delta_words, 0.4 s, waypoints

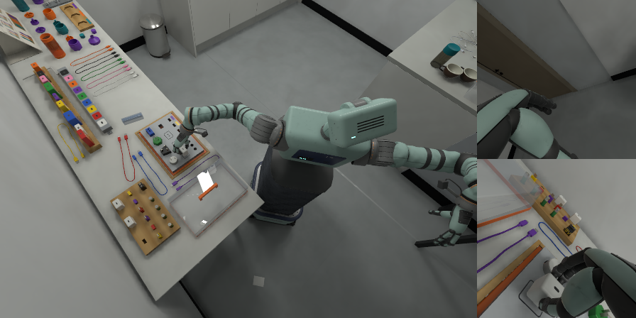R -214 951 505, 0 100 0, -75 0 -66, 22, tips 12 21 104, 20 56 105, 5 56 105. L 699 713 115, 0 100 0, 18 0 98, 81, tips 13 10 103, 18 -89 104, 3 -90 105. Base. Camera 1019, 5 90 44, 100 -6 0

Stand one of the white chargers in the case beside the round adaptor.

R down 12 close 15t502526491i498487496m500487495 L right 0 B500500500
